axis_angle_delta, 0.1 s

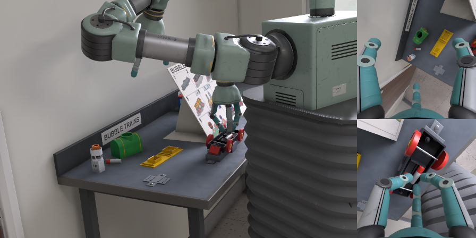R 361 58 76, 0 0 -100, -86 -51 0, 18, tips 0 -17 146, 15 8 147, -14 8 147. L 458 302 332, 46 9 -89, -16 -97 -18, 142, tips 0 82 147, 71 -41 147, -71 -41 147. Base. Camera -795 970 566, 81 -51 -29, -55 -83 -7

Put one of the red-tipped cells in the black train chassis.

right position: 0.0 0.0 0.0; gripper: 0.8; thumb: 0.0 0.5 0.0; index: -0.5 -0.3 -0.1; middle: 0.5 -0.3 -0.1
left position: 0.0 0.0 0.0; rotation: 0.89 0.46 -0.03 0.1
base: 0.0 0.0 0.0
